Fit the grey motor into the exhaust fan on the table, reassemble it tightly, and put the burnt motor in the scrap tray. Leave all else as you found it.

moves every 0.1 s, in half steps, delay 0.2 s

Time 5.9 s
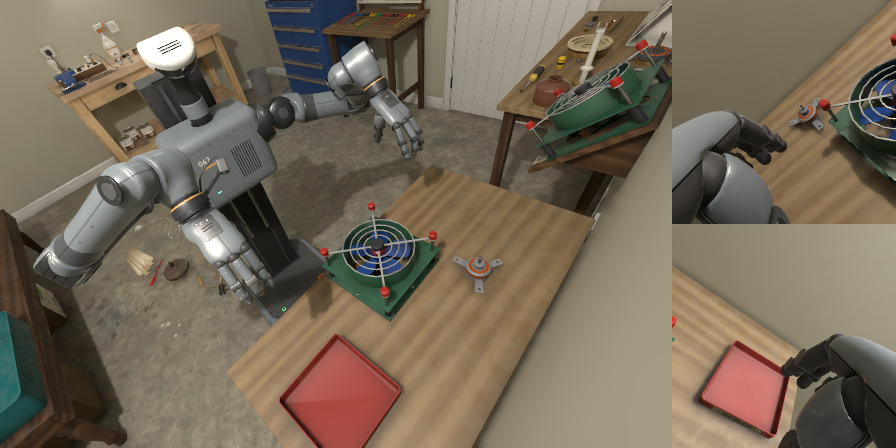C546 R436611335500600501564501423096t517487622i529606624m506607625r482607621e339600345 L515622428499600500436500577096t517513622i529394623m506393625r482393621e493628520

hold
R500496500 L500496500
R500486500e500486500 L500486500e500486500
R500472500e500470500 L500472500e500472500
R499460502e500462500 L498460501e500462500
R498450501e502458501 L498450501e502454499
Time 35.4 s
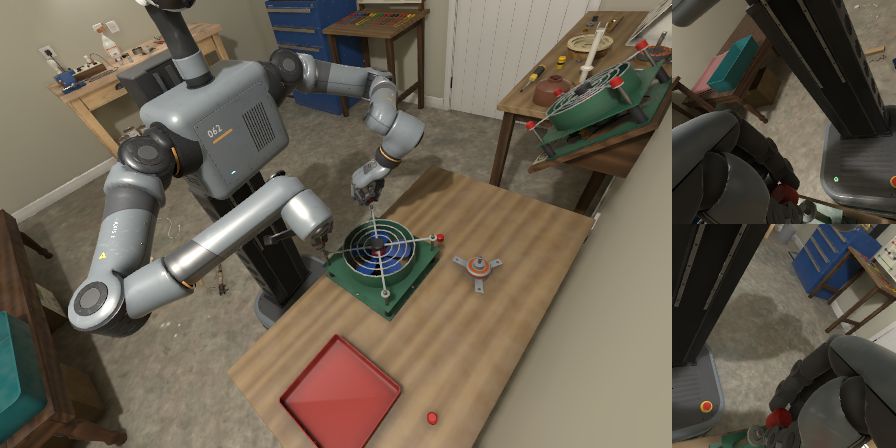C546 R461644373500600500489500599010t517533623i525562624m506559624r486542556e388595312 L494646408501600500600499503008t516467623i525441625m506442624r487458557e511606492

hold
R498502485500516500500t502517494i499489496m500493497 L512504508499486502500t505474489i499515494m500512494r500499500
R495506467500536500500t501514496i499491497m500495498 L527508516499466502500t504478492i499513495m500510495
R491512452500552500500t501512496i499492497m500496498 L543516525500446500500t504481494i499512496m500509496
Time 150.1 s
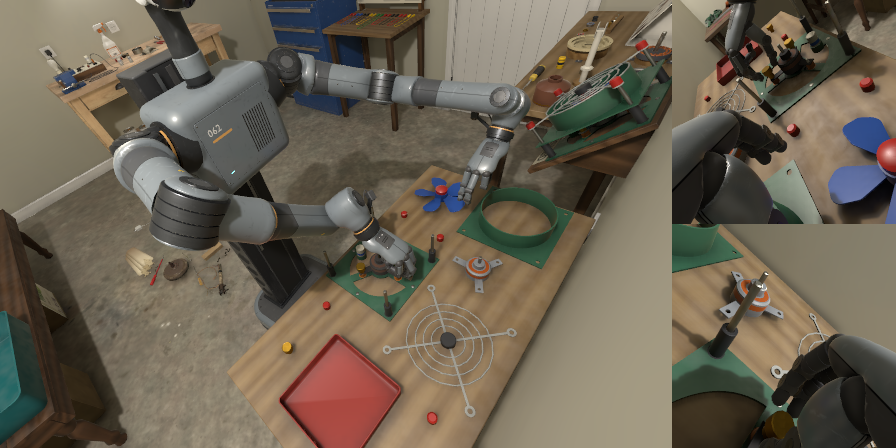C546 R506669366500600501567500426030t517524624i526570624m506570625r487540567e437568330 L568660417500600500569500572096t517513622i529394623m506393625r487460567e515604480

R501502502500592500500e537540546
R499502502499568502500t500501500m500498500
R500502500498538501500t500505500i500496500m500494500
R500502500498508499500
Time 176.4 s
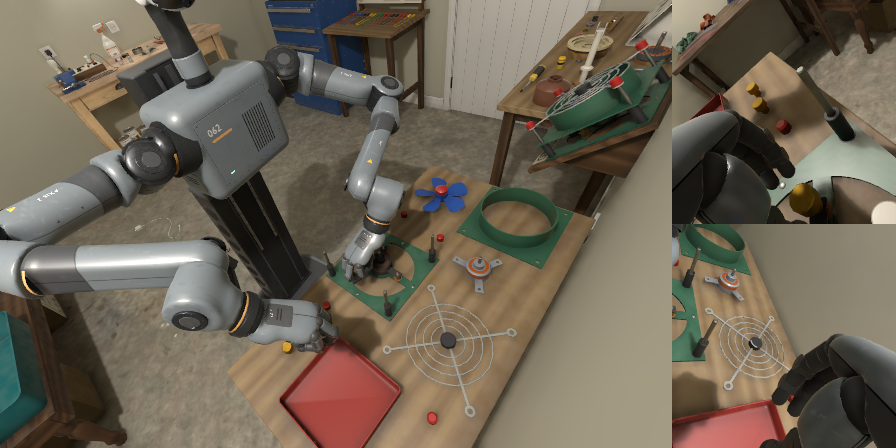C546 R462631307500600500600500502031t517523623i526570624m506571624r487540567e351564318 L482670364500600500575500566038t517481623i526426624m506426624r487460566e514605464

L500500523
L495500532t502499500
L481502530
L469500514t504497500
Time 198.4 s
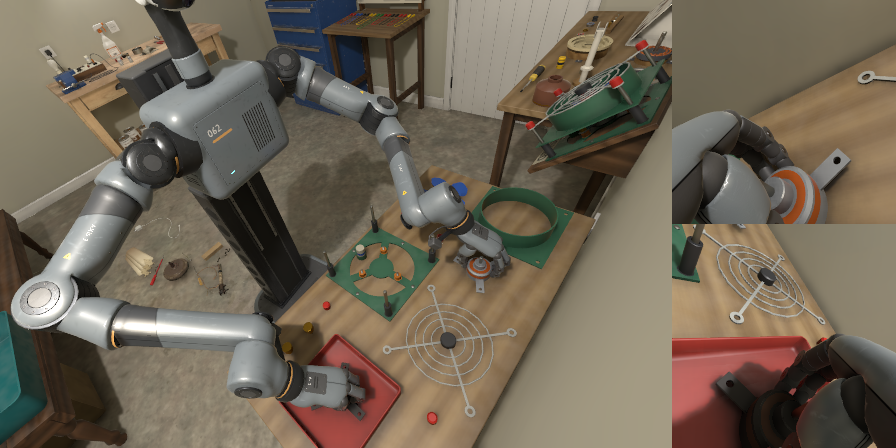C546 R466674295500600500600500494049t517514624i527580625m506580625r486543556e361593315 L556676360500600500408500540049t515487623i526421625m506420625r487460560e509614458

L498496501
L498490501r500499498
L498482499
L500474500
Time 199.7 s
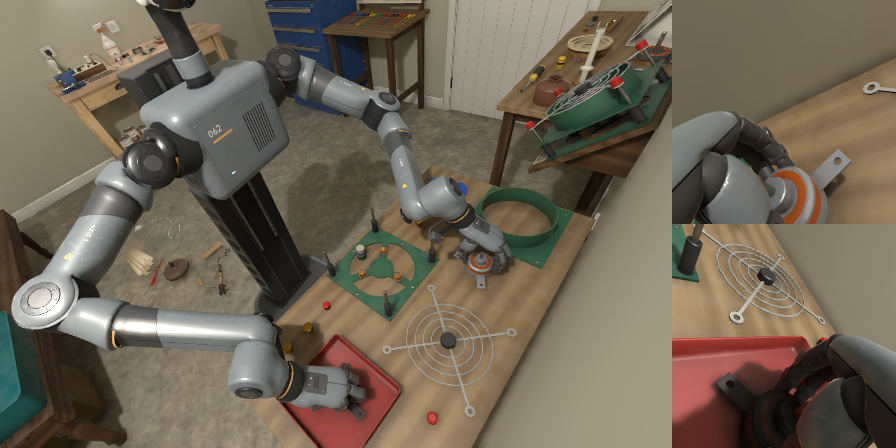C546 R466674295500600500600500494049t517514624i527580625m506580625r486543556e361593315 L556670361500600500408500540049t515487623i526421625m506421625r487458556e511611459

Rt500499500i500501500 L476422505499512498500e517474528
R498496501t500499500i500501500m500501500 L467404507500514500500e521464529
Rt500498500i500502500m500502500 L458402509500516500500e519466527
R498492501t501495500i500505500m500505500r500499502 L454416509502516501500e515470527
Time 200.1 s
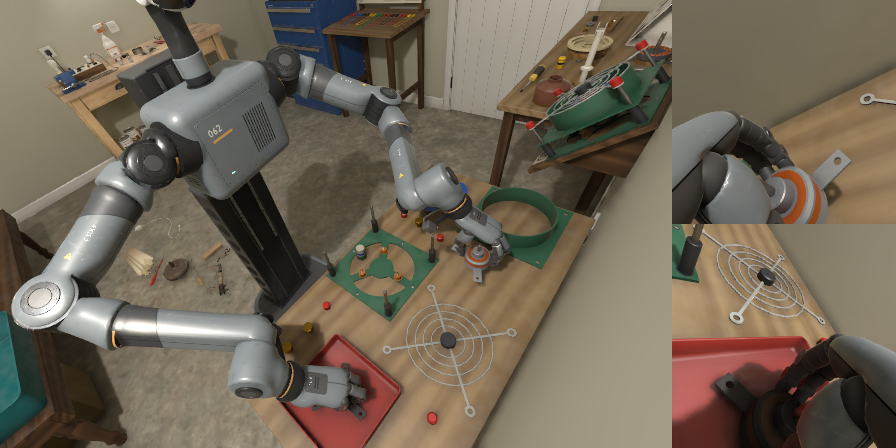C546 R466674295500600500600500494054t516512624i527582625m506582625r486543556e361593315 L552658361500600499411501546049t516487624i526421625m506421625r487458556e514607465

R499474502t501490499i501511499m500511499r500499505 L451440511502522501500
R500452500t500493500i501508500m500508500r500499505 L449464510500530500500
R499430502t500497500i500503500m500503500r500499505 L440486514500532500500
R498420506500498500500t500504500i500496500m500496500r500498506 L431494515502534501500t507453484r500499500
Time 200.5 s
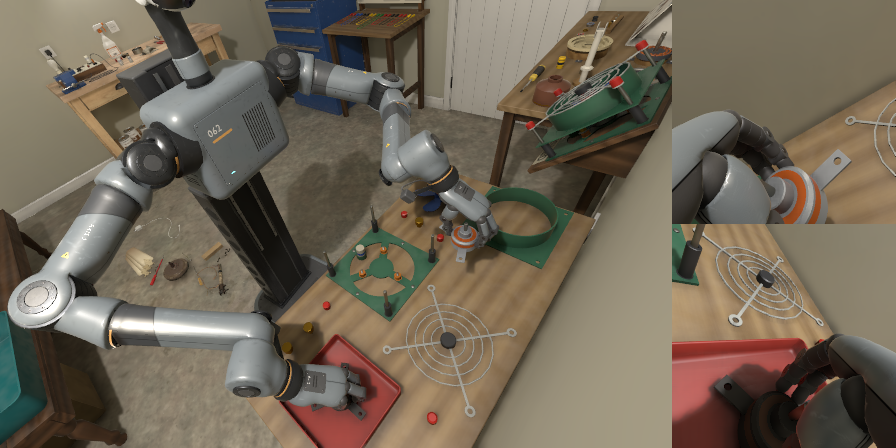C546 R466670295500600500600500494069t517505623i528590625m506590625r487542559e360590314 L542644364501600500419501559049t516487624i526421625m506421625r487458556e516602471

R487432521500490500500t500510500i499490500m500490500 L427496516502536501500
R478454539500480500500t500513500i499489500m500488500 L425496515500538500500
R467484563501468502500t500512500i499489500m500488500r500500501 L425496515499538502500
R458510579501458502500t500510500i499489500m500488500 L427498516499536502500e500488527
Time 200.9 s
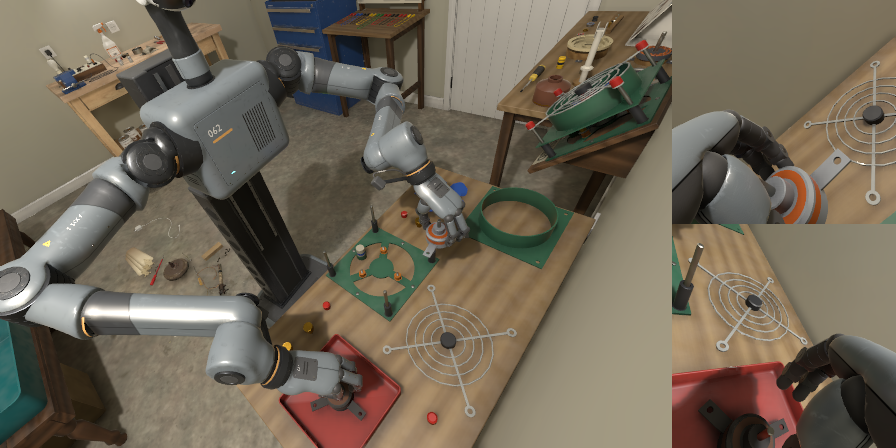C546 R464655298500600500600500500059t517509623i527585625m506585625r487540566e355579315 L527643367501600500438501579049t516487623i526421625m506421625r486457556e516602479

R456526587500454500500t500498500i500499500m500499500 L429506515500536500500
R453534590500452500500t501509498i500494499m500494498r500500499 L433518514502534501500
R453536590502452501500t500499500i500497500m500497500r500500501 L432542513502532501500
R457536583502456501500t500503500i500495500m500496500 L432562513500532500500
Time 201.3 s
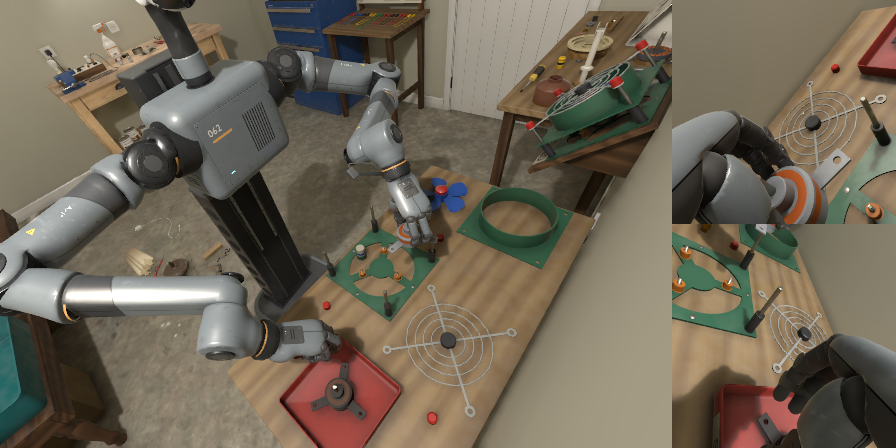C546 R457657314500600500596500527039t517519624i526575625m506574625r487540566e352575316 L512643370500600499460501592049t517487624i526421625m506421625r486457556e515601484

R469530564500466500500t500504500i500498500m500498500r500500501 L440576514499530502500
R479522542500478500500t502523494i499489497m500490496r500500497 L453580511499524502500
R490510520502490501500t500502500i500499500m500499500r500500499 L473568507500512500500
Rt500509498i500494499m500495499r500500499 L489550503
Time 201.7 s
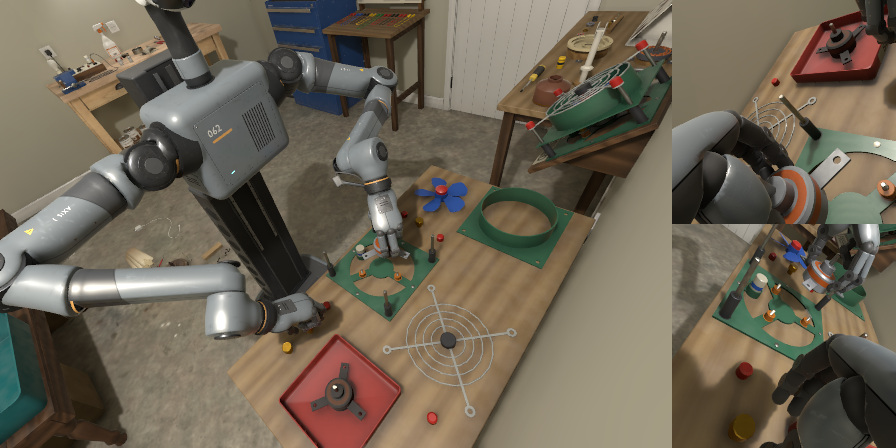C546 R447665332500600499582500558030t517524623i526570624m506570624r487540567e350576317 L497659374500600500485500599049t517487624i526421625m506421625r486457556e511608487

Rt499490503i500505501m500505502r500500501 L498526501
R500500500r500500501
L498496499500500500500
hold
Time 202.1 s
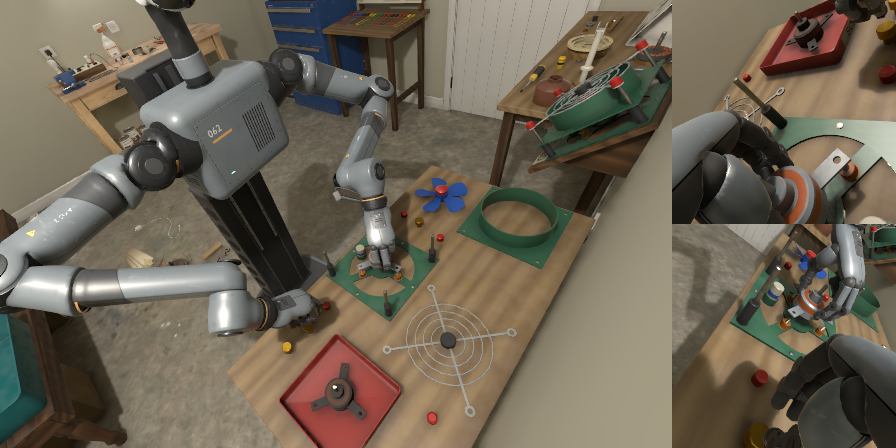C546 R447666334500600500580500560018t517532622i525566624m506566623r487540566e350576317 L494669374500600500488500599049t517487624i526421625m506421625r486457556e509612488

hold
L500494500
hold
L502494501
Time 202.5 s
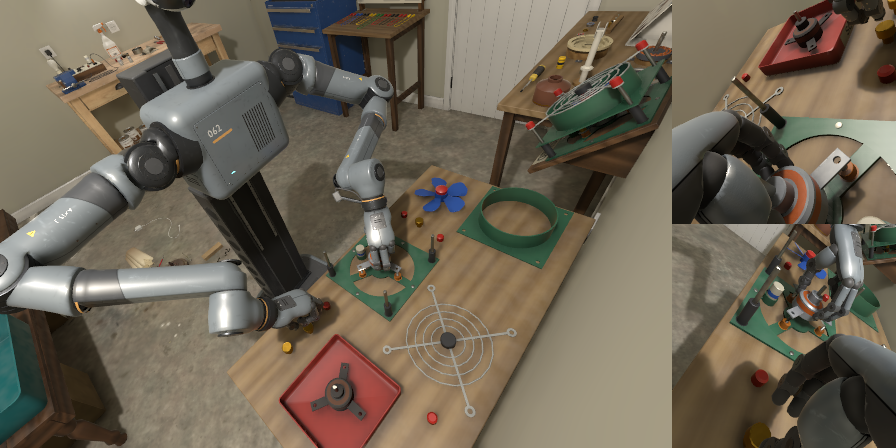C546 R447666334500600501580500560029t517524624i526570624m506570624r487540566e350576317 L494669374500600500488500599049t517487624i526421625m506421625r486457556e509612487

L500494500
hold
hold
hold
L500498500499502502500
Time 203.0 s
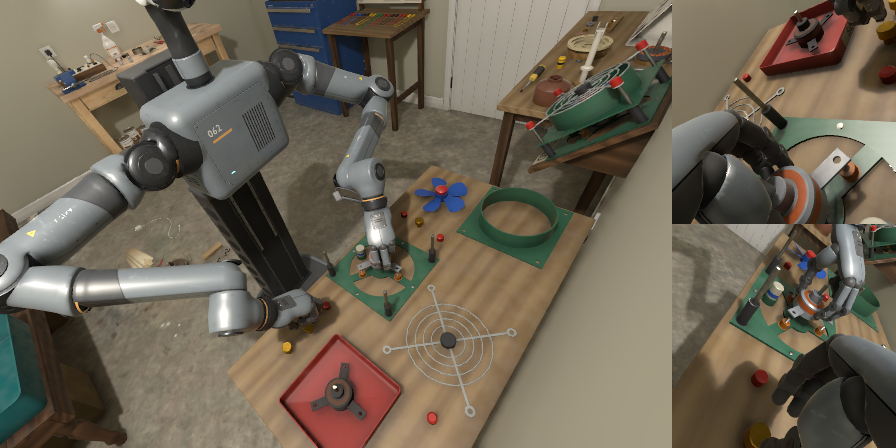C546 R447666334500600500580500560029t517524624i526570624m506570624r487540566e350576317 L494668374500600500488500599049t517487624i526421625m506421625r486457556e510612487

L501500498499502504500
L501502496499502504500
L499504498499504504500
L498512499
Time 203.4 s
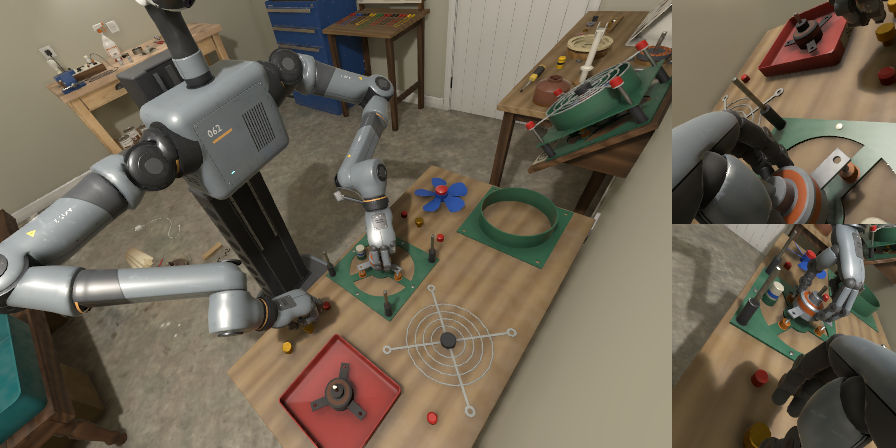C546 R447666334500600500580500560029t517524624i526570624m506570624r487540566e350576317 L494669374498600499489500599049t517487624i526421625m506421625r486457556e510612487

L500518500
L499520502
L500514500
L500506500
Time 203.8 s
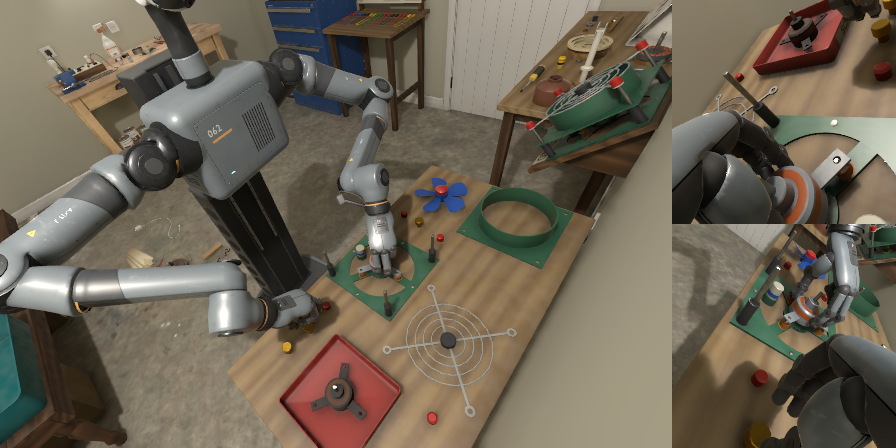C546 R447666334500600500580500560029t517524624i526570624m506570624r487540566e350576317 L494673373496600499491501600049t517487624i526421625m506421625r486457556e509613487

hold
hold
L499504502t502475495i499513498m500513497
L499502502t500499500i500501500m500501500
Lt500501500i500499500m500499500
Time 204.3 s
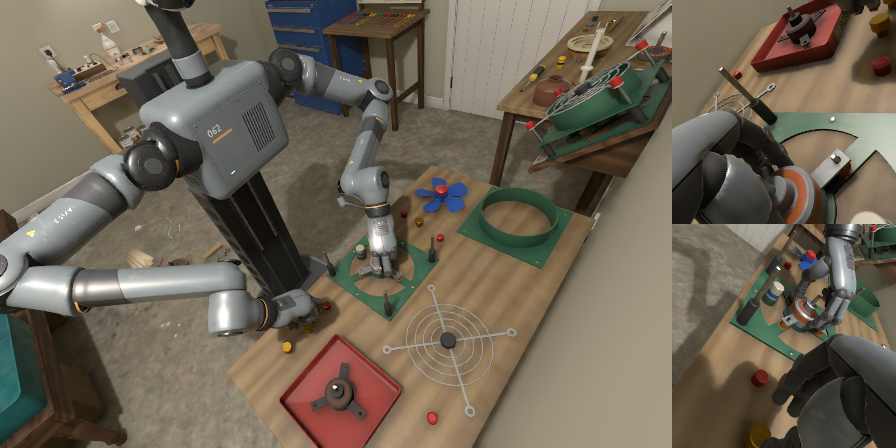C546 R447666334500600500580500560029t517524624i526570624m506570624r487540566e350576317 L494674373497600499491500600049t517487623i526421625m506421625r486457556e509614487

L500500500t500501500i500498500m500498500
L499498502t500501500i500498500m500498500
L499494502t500502500i500498500m500497500e506490500
L500478500t500507500i501493500m500492500r500501504
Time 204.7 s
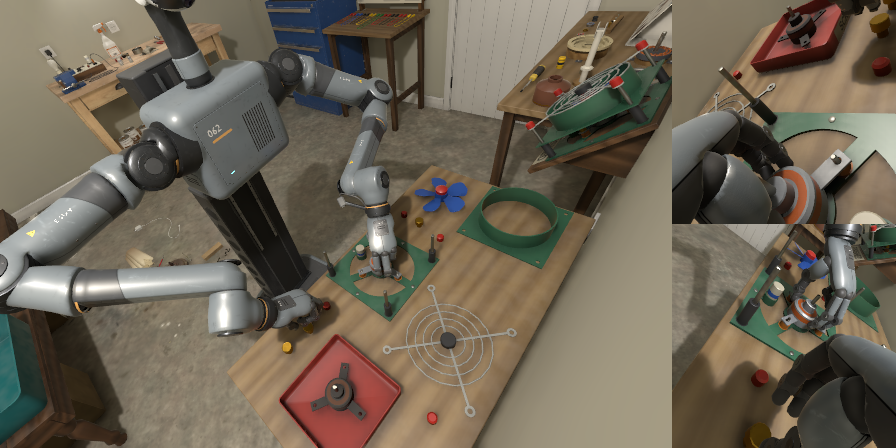C546 R447666334500600500580500560029t517524624i526570624m506570624r487540566e350576317 L494674373497600499491500600055t516490623i527419625m506418625r486457556e509614487

L500456500t500508500i501491500m500490500r500501505
L500434500t500505500i501494500m500494500r500501505
L503420503t500495500i500503500m500504500r500502507
L513428514501500498500t500488500i499511500m500512500
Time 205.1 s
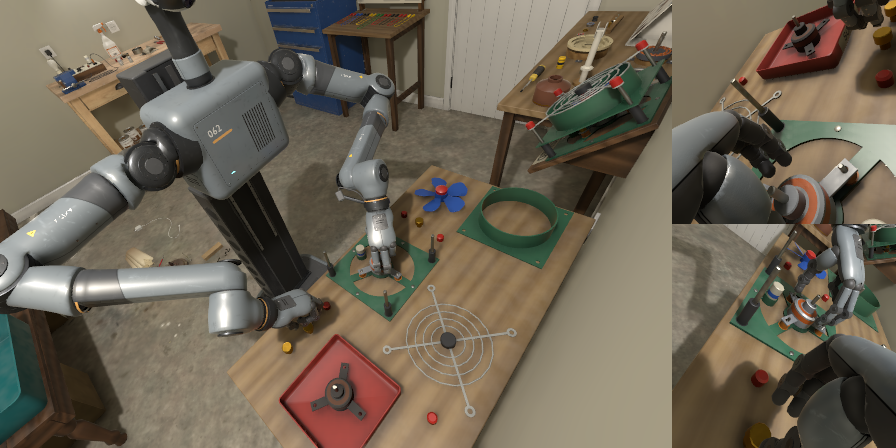C546 R447666334500600500580500560029t517524624i526570624m506570624r487540566e350576317 L494667374497600499491501600070t516497623i527411625m506409625r487458561e510611487

L527446529t500487500i499511500m500512500
L542472548503500497500t500489500i499511500m500512500
L557494562501498496500t500490500i499510500m500511500
L565512569501498496500i499506500m500506500
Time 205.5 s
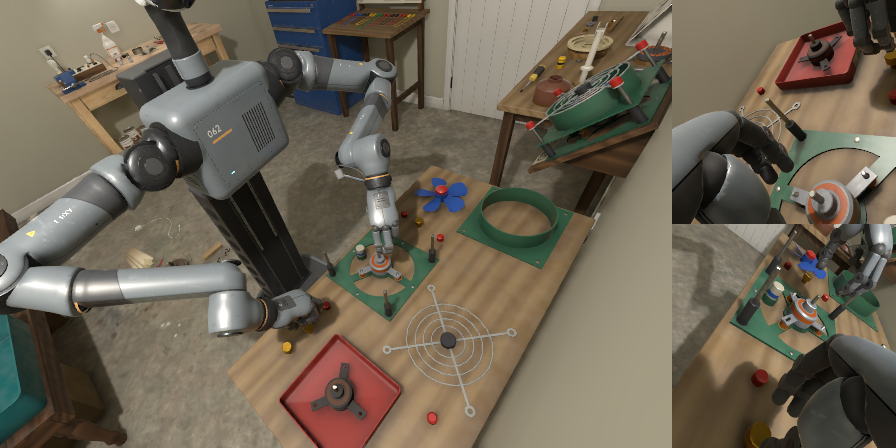C546 R447666334500600501580500560029t517524624i526570624m506570624r487540566e350576317 L500653380499600500491500600045t516484624i526422625m506422625r487460567e513599494

L568522574t500498500i500504500m500504500
L568526574t500502500
L567530572t501493499i500506499m500505499r500499499
L559528563500498500500t500498500i500501500m500500499r500499500e487458532
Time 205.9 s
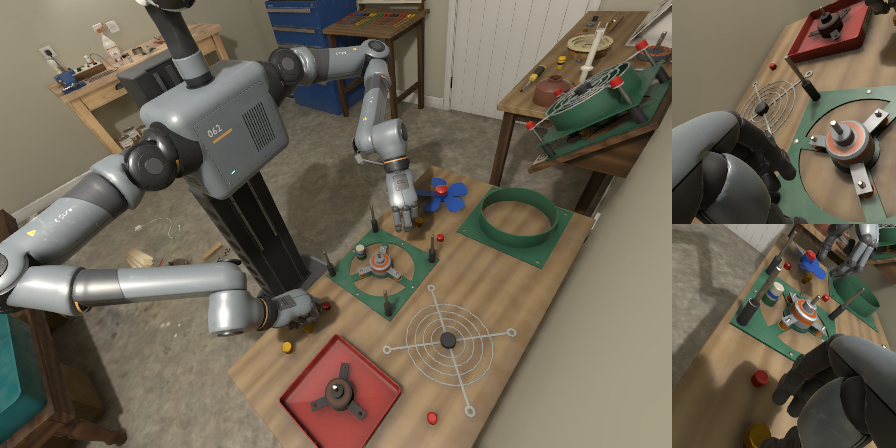C546 R447666334500600501580500560029t517524624i526570624m506570624r487540566e350576317 L513656393500600500490500599032t516478624i526429625m506429625r487460567e511592505

L549526552m500499500e489468524
L534530535r500500501
L515534519i500499500
L505522506
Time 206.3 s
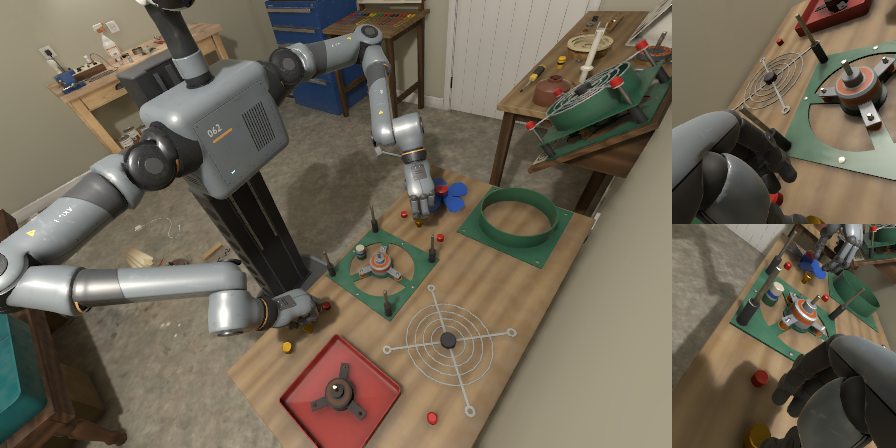C546 R447666334500600500580500560029t517524624i526570624m506570624r487540566e350576317 L526663406500600500489500599029t517476624i526431625m506430624r487459566e507584513

hold
hold
hold
hold
hold
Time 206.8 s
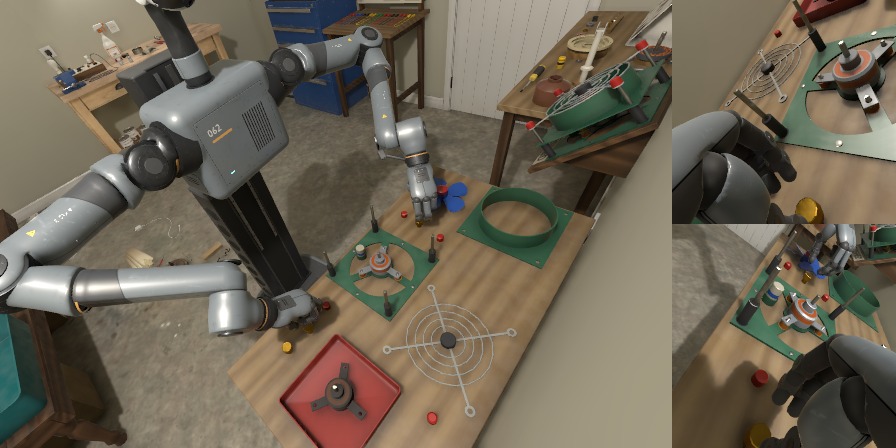C546 R447666334500600500580500560029t517524624i526570624m506570624r487540566e350576317 L527667408500600500489500599030t517477624i526430625m506430625r487459567e507585513

L500502500
hold
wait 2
L500514500
L499528502
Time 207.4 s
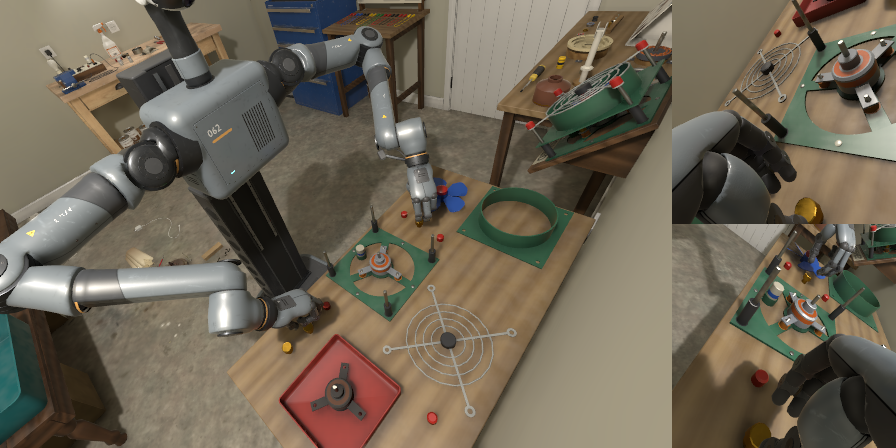C546 R447666334500600500580500560029t517524624i526570624m506570624r487540566e350576317 L527667408500600500489500599030t517477624i526430625m506430625r487459567e507585513

L499532502
L500530500500498500500
L498526499
L500520500t500497500i500503500m500503500
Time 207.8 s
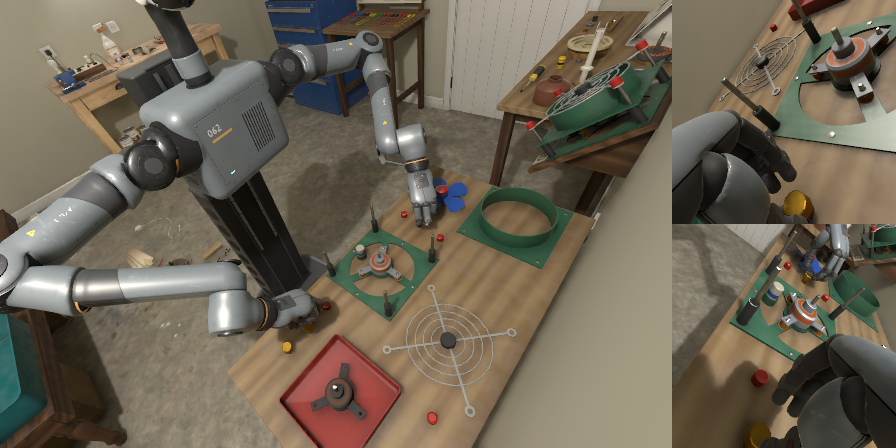C546 R447666334500600500580500560029t517524624i526570624m506570624r487540566e350576317 L527672408500600500489500599030t517477624i526430625m506430625r487459567e507588513

L500510500t500495500i499506500m500505500
L500504500t500495500m500505500
L500502500t500495500i499505500m500505500
L500502500t500496500m500504500
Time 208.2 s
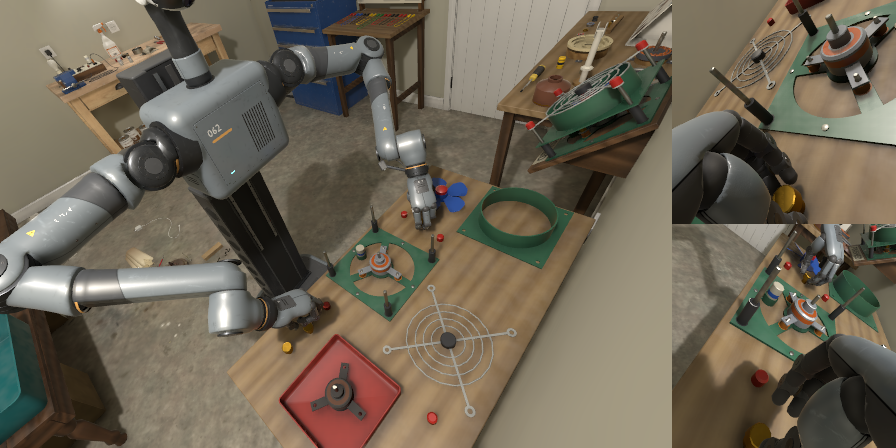C546 R447666334500600500580500560029t517524624i526570624m506570624r487540566e350576317 L526676408500600500488500599023t517473624i525434625m506433625r487459567e507592512

Lt501490497i500506498m500505498r500500499
L499504502t502479492i499510496m500509495r500500497
Lt503472489i499514495m500513494
L500498500t503472489m500513494r500500497
L500488500t504472489i499515495m500514494r500500497
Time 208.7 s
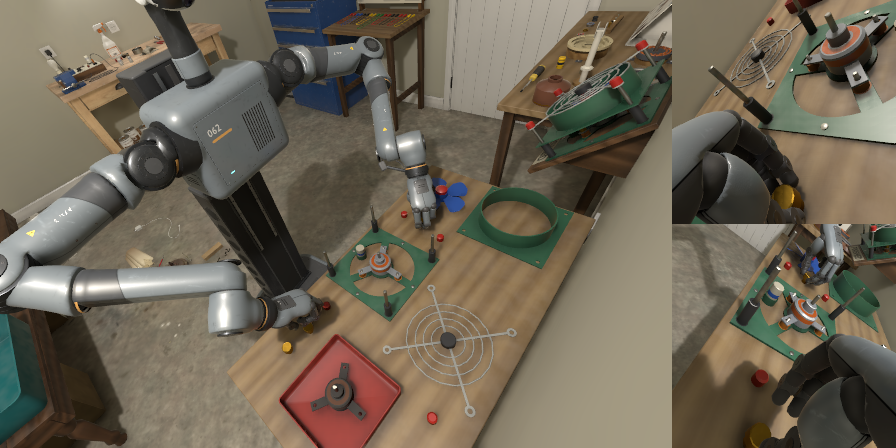C546 R447666334500600500580500560029t517524624i526570624m506570624r487540566e350576317 L526677408500600500488500599016t516470623i525438624m506436624r487459564e507592512

L500478500r500500497
L500474500r500500497
L500474500
L501484498i499514495r500499497
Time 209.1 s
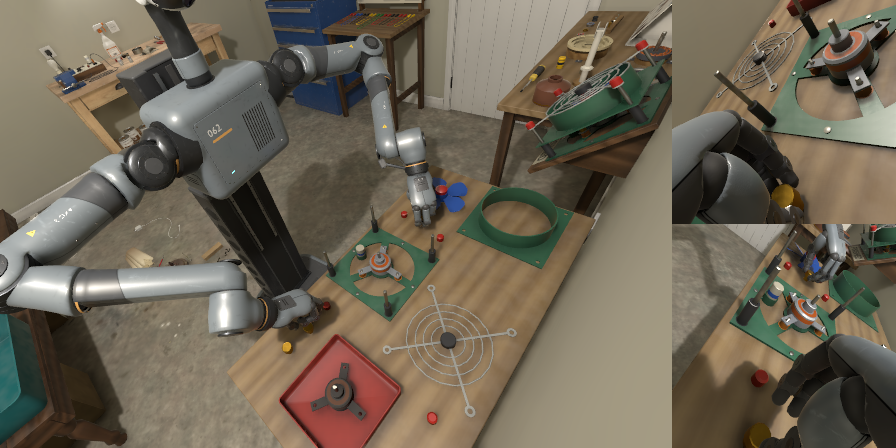C546 R447666334500600500580500560029t517524624i526570624m506570624r487540566e350576317 L526673408500600500488500599016t516469623i525438624m506436624r487459561e507589513

hold
Lt504474490r500499498
hold
L496498499i499513495m500513494r500499498
L484492489500492500500
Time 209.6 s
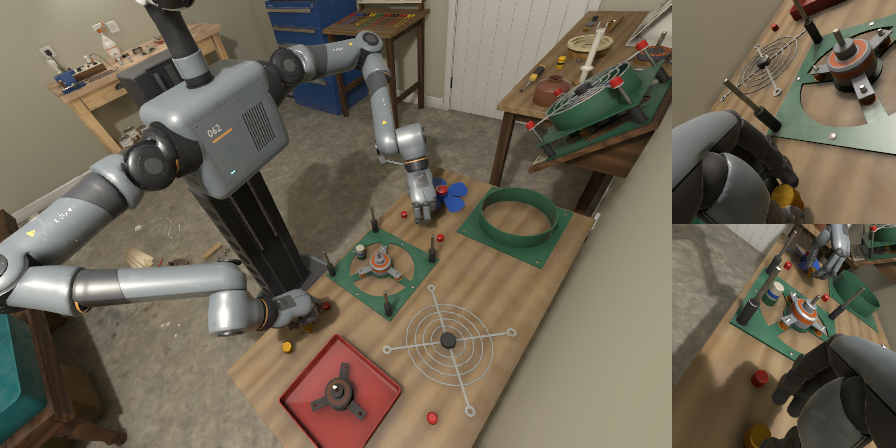C546 R447666334500600500580500560029t517524624i526570624m506570624r487540566e350576317 L527671408500600500488500599016t516469623i525438624m506436624r487458558e507588513

L470484475500482500500
L454476459500470500500
L439468447500460500500
L430462440500454500500
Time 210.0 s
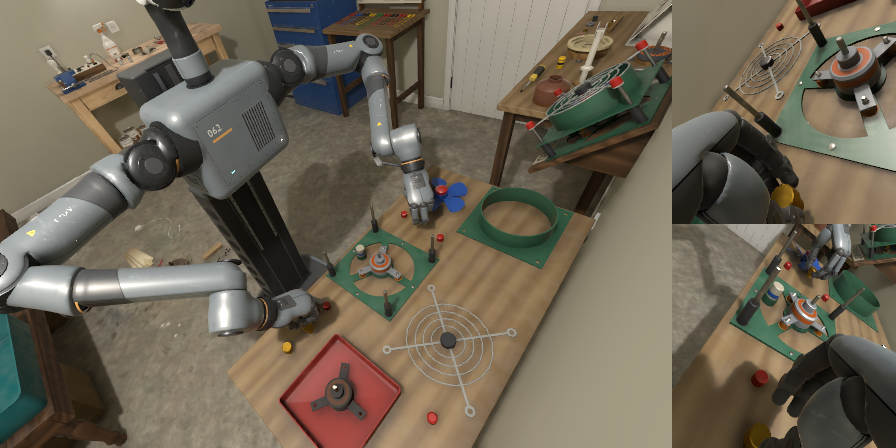C546 R447666334500600500580500560029t517524624i526570624m506570624r487540566e350576317 L523669405500600500482500598016t516469623i525438624m506436624r486457556e506591513

L430462440500454500500
L429460437498454499500e502576421
L429462437499454498500t504473489i499514495m500514494e503572403
L430466440500454500500e496568386
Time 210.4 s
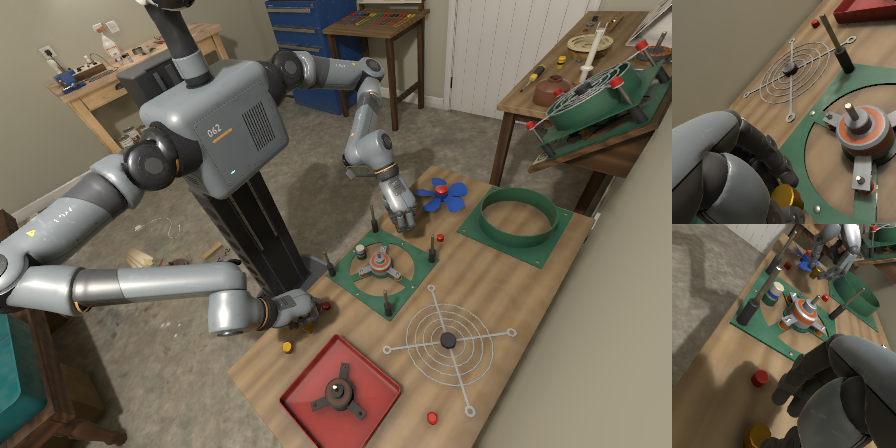C546 R447666334500600500580500560029t517524624i526570624m506570624r487540566e350576317 L507660391499600500447499585016t516469623i525438624m506436624r486457556e505611500

L431472442502454501500e488560378
L437488446502460501500e477548385
L445508453500466500500e470540404
L455532462500470500500e468534426
